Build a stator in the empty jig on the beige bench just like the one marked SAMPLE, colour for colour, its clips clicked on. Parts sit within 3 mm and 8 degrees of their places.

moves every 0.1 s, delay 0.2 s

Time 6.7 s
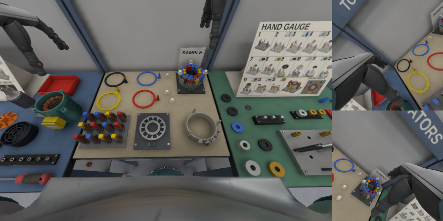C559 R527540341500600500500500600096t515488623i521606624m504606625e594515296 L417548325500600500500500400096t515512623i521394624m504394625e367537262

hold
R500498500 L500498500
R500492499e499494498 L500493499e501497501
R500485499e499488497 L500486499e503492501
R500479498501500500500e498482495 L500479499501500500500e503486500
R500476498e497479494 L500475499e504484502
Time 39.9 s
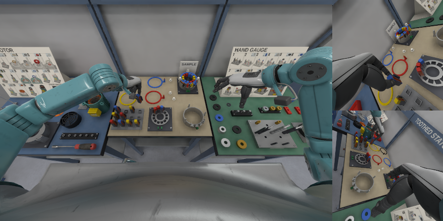C559 R561590322500600500429500571096t515488623i521606624m504606625e611584259 L469610342500600500460500408003t515468624i516444626m506456565e397573288

L560517501500519499500
L549532500501518499500
L523543494501513499500
L500544489501507499500
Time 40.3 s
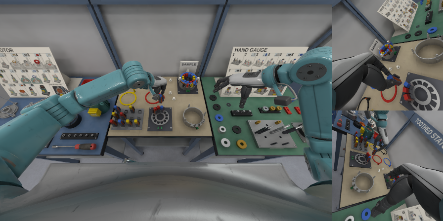C559 R561590322500600500429500571096t515488623i521606624m504606625e611584259 L495615342499600499436499423003t515468624i516444626m506455563e415577295

L491529491
hold
L499501500
hold
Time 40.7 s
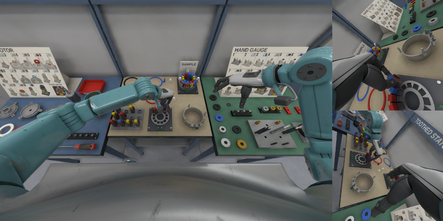C559 R561590322500600500429500571096t515488623i521606624m504606625e611584259 L498630339500600500429500430003t515468624i516444626m506455563e414582291

hold
L496502497498499502500
L495504495497498503500
L496505496498498502500
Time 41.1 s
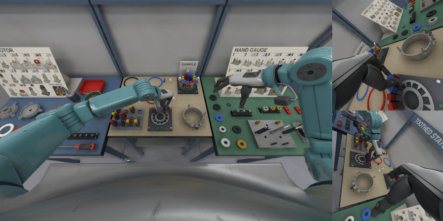C559 R561590322500600500429500571096t515488623i521606624m504606625e611584259 L497630339500600500429500429003t515468624i516444626m506455563e414582291

L498506498499499501500
L499506499
L500507500
L500507500
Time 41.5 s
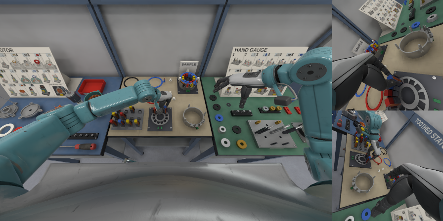C559 R561590322500600500429500571096t515488623i521606624m504606625e611584259 L496632338497600497431496428003t515468624i516444626m506455563e414583291

L500506500e500499500
L500504500
hold
hold
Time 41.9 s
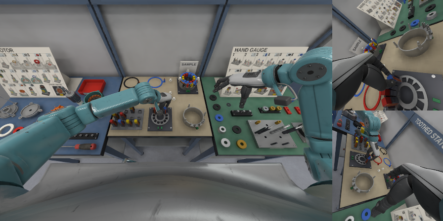C559 R561590322500600500429500571096t515488623i521606624m504606625e611584259 L496635338497600497431496428003t515468624i516444626m506455563e414583290

L500501500t501491497i501509497
Lt500497499i500503499
Lt500501500i500499500
Lt500501500i500499500
L500497500t500502500i500498500
L500490500t500502500i500498500
L498471500500499500500t500505500i499493499m500500502
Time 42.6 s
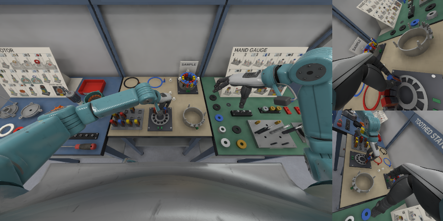C559 R561591322500600500429500571096t515488623i521606624m504606625e611584259 L496636338497600497431496428006t515470624i516443626m506455563e414583291

L493458500500497500500t500510500i499487499m500499504
L474472502500489500500t500507500i499488500m500501504
L453495503501480500500t500503500m500502507
L441508503501475499500m500501505
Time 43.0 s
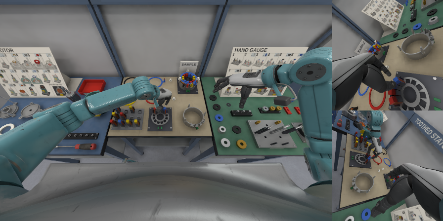C559 R561591322500600500429500571096t515488623i521606624m504606625e611584259 L493623338498600498433497425017t515477625i515434625m506454565e409579292

L440509503501474499500t500499500m500499504e464500475
L441509503501475500500m500500502
L442509504501475500500m500500502
L442511504501475500500
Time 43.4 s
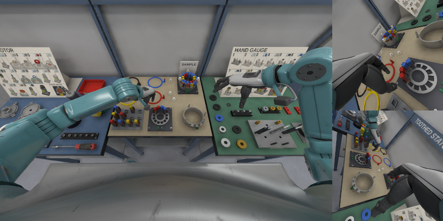C559 R561590322500600500429500571096t515488623i521606624m504606625e611584259 L469625339499600498464498407021t515478624i515429626m507455571e394579281

L446512503501476500500m500500502
L466508501501485500500
L488503500
L499501500500499501500
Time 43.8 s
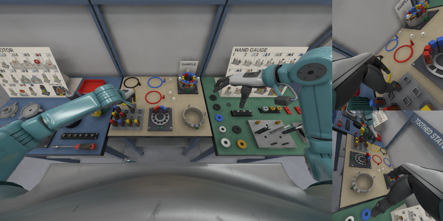C559 R561590322500600500429500571096t515488623i521606624m504606625e611584259 L446630340500600500498500400020t515478624i515429626m507456573e386579271

hold
hold
L500506501t500495500i500506500
L500512501
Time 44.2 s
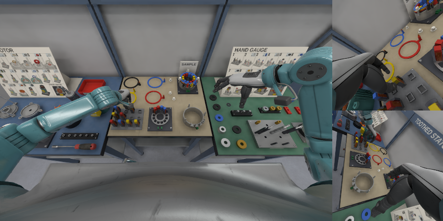C559 R561590322500600500429500571096t515488623i521606624m504606625e611584259 L445630340500600500500500400020t515478624i515429626m507456574e386579271

L500515500500501500500t500495500i500507500
L500513500t500495500i501507500
L500509500t500496500i501507500
Lt500496500i501507500
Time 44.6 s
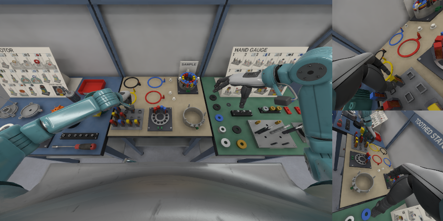C559 R561590322500600500429500571096t515488623i521606624m504606625e611584259 L445635341500600500499500400012t515473624i515435626m507456574e387580270

Lt500496500i501507500
Lt500495500i501507500
Lt500499499i500503499
Lt500494498i500507497m500500499
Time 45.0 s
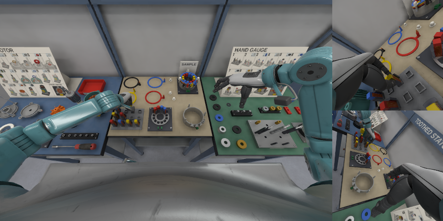C559 R561590322500600500429500571096t515488623i521606624m504606625e611584259 L445636341500600500499500400005t515469625i516442626m507456574e387581270

Lt501490496i502511495m500500497
L500499500t501487496i502512495
L500494500m500500497e498495503
L501486500500502500500m500500497
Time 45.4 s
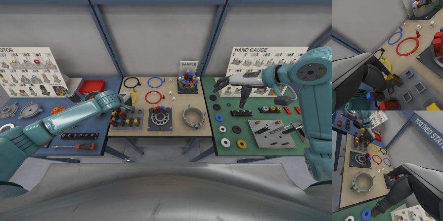C559 R561590322500600500429500571096t515488623i521606624m504606625e611584259 L445637341500600500499500400003t515468624i516444625m507456572e387581270

L505468499500509500500m500500497
L513452499500519500500m500500497
L529454497499527500500
L546466496499531500500m500500497
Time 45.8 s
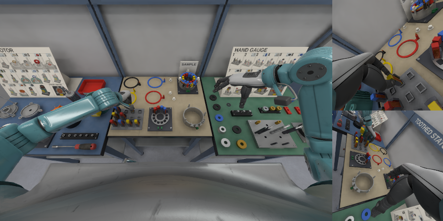C559 R561590322500600500429500571096t515488623i521606624m504606625e611584259 L446627340500600500490500400003t515468624i516444625m507456568e384575273

L556481495500533500500
L559491494500533499500e525499528
L561496494500533499500m500500497e530499529
L561498494500533499500
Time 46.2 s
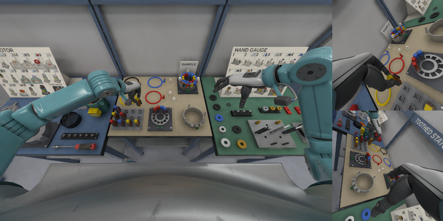C559 R561590322500600500429500571096t515488623i521606624m504606625e611584259 L466615339499600500447500415003t515468624i516444625m507456566e391573283

L561500494500533500500
L559502494500532500500
L548511495500528499500
L533523495500522499500
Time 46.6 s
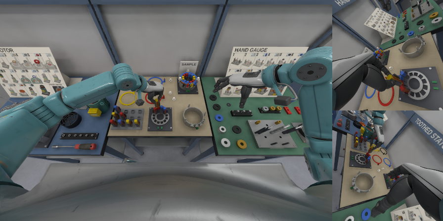C559 R561590322500600500429500571096t515488623i521606624m504606625e611584259 L492615336499600500414499450003t515468624i516444625m507456563e408572295

L511534495500513499500
L494537496
L491525497
L496509499
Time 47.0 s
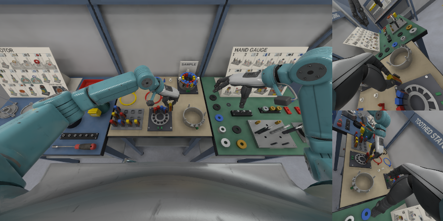C559 R561590322500600500429500571096t515488623i521606624m504606625e611584259 L502625334500600500403500475003t515468624i516444625m507456563e415577296

hold
hold
hold
L495502499501498500500
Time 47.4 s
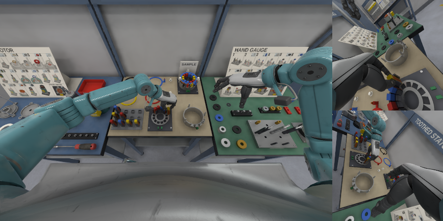C559 R561590322500600500429500571096t515488623i521606624m504606625e611584259 L501630333500600500403500475003t515468624i516444625m507456563e414578295

L491504497501496500500
L493505497
L497505499
L499506500
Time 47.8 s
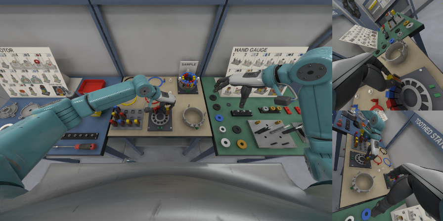C559 R561590322500600500429500571096t515488623i521606624m504606625e611584259 L499631333500600501404501471003t515468624i516444625m507456563e412579293

L500507500
L500507500
L500507500
hold
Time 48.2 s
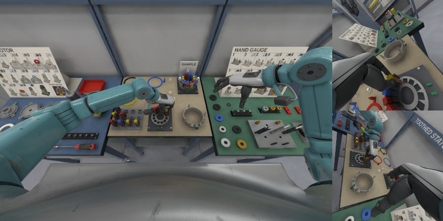C559 R561590322500600500429500571096t515488623i521606624m504606625e611584259 L498634333500600501404501471003t515468624i516444625m507456563e412580292

hold
L500500500
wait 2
L500500500t501494498i501506498
L500501500t501500500i500501500
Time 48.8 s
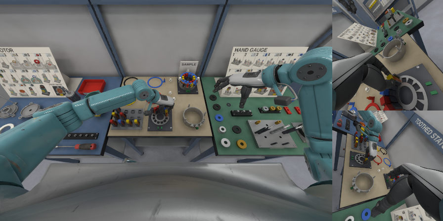C559 R561590322500600500429500571096t515488623i521606624m504606625e611584259 L498636333500600501404501471003t515468624i516444625m507456563e413580292

Lt500501500i500499500
L500500500t500502500i500498500
L500496500t500502500i500498500
L499489500t500503500i500498500
L494472500500497500500t500508500i499489500m500500503
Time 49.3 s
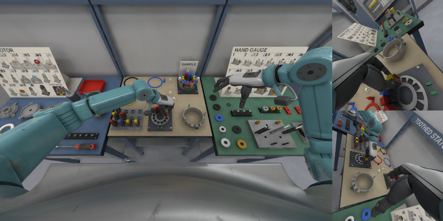C559 R561590322500600500429500571096t515488623i521606624m504606625e611584259 L498635333500600501404501471007t515470624i516442626m507456563e413580292

L486459499500493500500t500508500i499488499m500501504e480482503
L465472498500483500500t500505500i499490500m500501508
L443494497500473500500t500501500
L432506496499468500500m499500506
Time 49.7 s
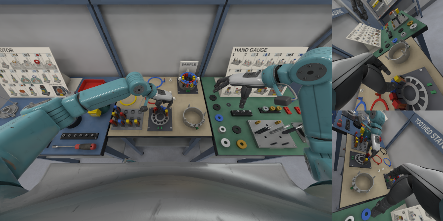C559 R561591322500600500429500571096t515488623i521606624m504606625e610584259 L491623333500600501409501459019t515478624i515431625m507457567e404575291

L431507496499467500500m499500502
L432508497499467501500m500500502
L432508497500466501500m500500502
L432507496500466500500
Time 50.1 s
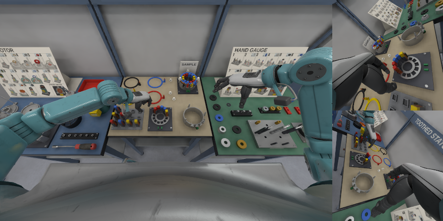C559 R561591322500600500429500571096t515488623i521606624m504606625e611584259 L462625331500600500438500422019t515477624i515429626m506457572e385574274

L432507496500467500500
L432509497499467500500m500499501
L437510497499469500500e482482476
L460506498500480501500
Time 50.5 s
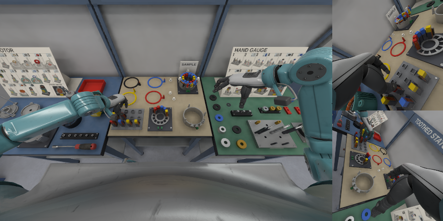C559 R561590322500600500429500571096t515488623i521606624m504606625e611584259 L433629330500600500482500402019t515477624i515429626m506457574e373569259

hold
L499501500
hold
L501500500500500500500
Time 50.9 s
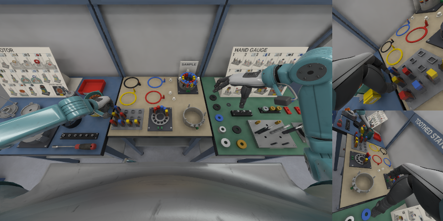C559 R561590322500600500429500571096t515488623i521606624m504606625e611584259 L423630329500600500500500400020t515477624i515429626m506456574e370565255

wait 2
L500500500
L500501500t500498500i500504499
L500506500t500496500i500506499
L500512500t500496500i500506500
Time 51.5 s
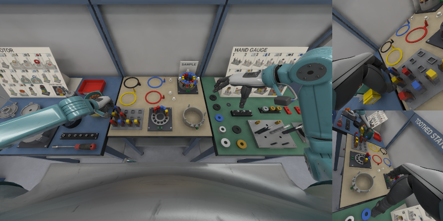C559 R561590322500600500429500571096t515488623i521606624m504606625e611584259 L423630329500600500500500400019t515477624i515429626m506456574e370566255

L500515500500501500500t500496500
L500514500t500496500i500504500
L500508500i501505500
Lt500496500i501505500
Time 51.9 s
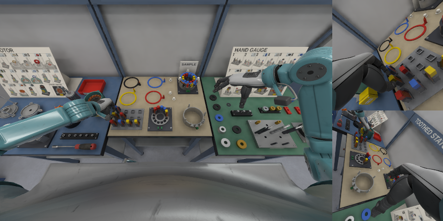C559 R561590322500600500429500571096t515488623i521606624m504606625e611584259 L423636329500600500499500400011t515472624i515435626m506456575e371568255

Lt500496500i501505500
Lt500496500i500505500
Lt500496500i500505500
Lt499500500i500501500
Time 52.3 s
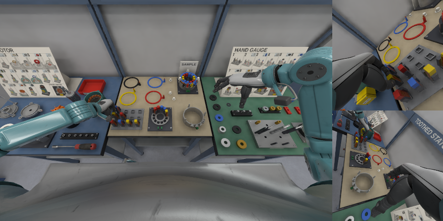C559 R561590322500600500429500571096t515488623i521606624m504606625e611584259 L423636329500600500499500400004t515468624i516441626m506456575e372568255

Lt500496499i501505498m500500499
Lt501491497i502509496m500500497
L500495500t501488496i502511495
L500486501500501500500i501510496m500500497
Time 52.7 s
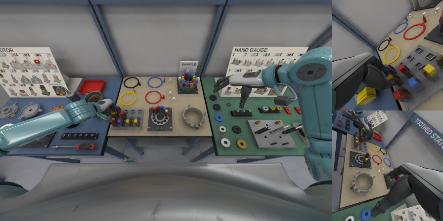C559 R561590322500600500429500571096t515488623i521606624m504606625e611584259 L423636329500600500499500400003t515468624i516443625m506456574e372568255

L502466501500505500500i501511497m500500497
L507450500500512500500m500500497
L525453499500523500500m500500497
L544467499499532500500i502512496m500500497
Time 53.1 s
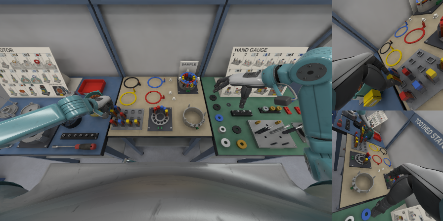C559 R561590322500600500429500571096t515488623i521606624m504606625e611584259 L424623329500600500491500400002t515466624i516442626m506456570e369562255

L556483498499537500500
L561493498500538499500m500500497
L562499498500537499500e525515536
L562500499500537499500e530513540
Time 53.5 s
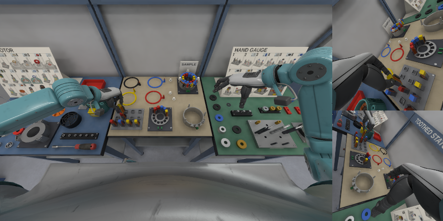C559 R561590322500600500429500571096t515488623i521606624m504606625e611584259 L446615328500600500444500417002t515467624i516443626m506456567e373565265

L562499499500537500500m500500497
L562499498500537500500
L562499498500537499500
L562501498500537499500
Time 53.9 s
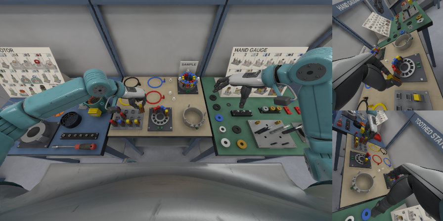C559 R561591322500600500429500571096t515488623i521606624m504606625e611584259 L472615328499600500409499459002t515467624i516443626m507456564e388570283

L559508498501538500500
L554518498501536500500
L535532499500526499500
L514540499500515499500
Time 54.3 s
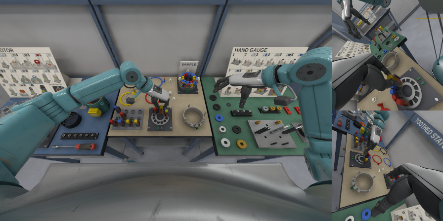C559 R561591322500600500429500571096t515488623i521606624m504606625e611584259 L497619327499600500401499512002t515467624i516443626m507456563e412573297

L501530499501507500500
hold
hold
hold
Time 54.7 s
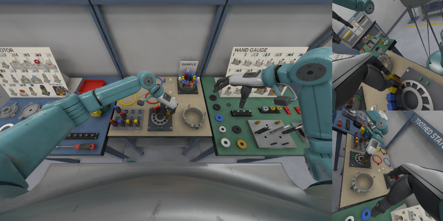C559 R561590322500600500429500571096t515488623i521606624m504606625e611584259 L501630327500600500404500526002t515467624i516443626m507456563e420577297

L495502502498498497500
L491504504496496494500
L492506503
L496505501499499498500
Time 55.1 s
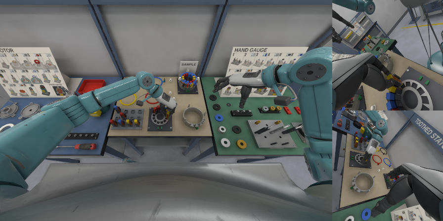C559 R561591322500600500429500571096t515488623i521606624m504606625e611584259 L499631327504600497403505524002t515467624i516443626m507456563e418578295

L499506500
L500507500
L500507500
L500506500
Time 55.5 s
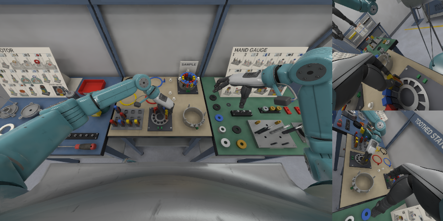C559 R561591322500600500429500571096t515488623i521606624m504606625e611584259 L498634327506600496403507523002t515467624i516443626m507456563e417580294

L500504500
hold
hold
L500501500t502492498i502509497m500499500
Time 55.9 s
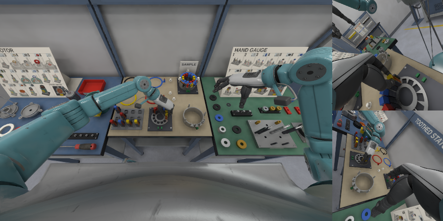C559 R561590322500600500429500571096t515488623i521606624m504606625e611584259 L498635328506600496403507523002t515467624i516443626m507456563e418580294

Lt500497499i500503499m500499500
L500501500t500501500i500499500m500501500
Li499499500m500501500
L500497500t500502500i500498500
L498491500500499500500t500502500i500498500
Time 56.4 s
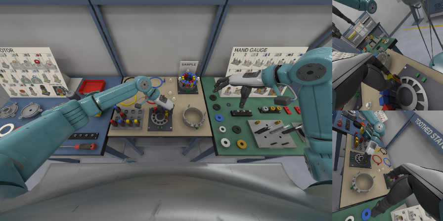C559 R561590322500600500429500571096t515488623i521606624m504606625e611584259 L498636328506600496403507523004t515468624i516441626m507456563e418580294

L491481500500493500500t500506500i499493500m500500502
L480475500500484501500t500510500i499488499
L467483501500474501500t500507500i499490499m500501507e455491485
L458495501500467501500i500494500m500500505
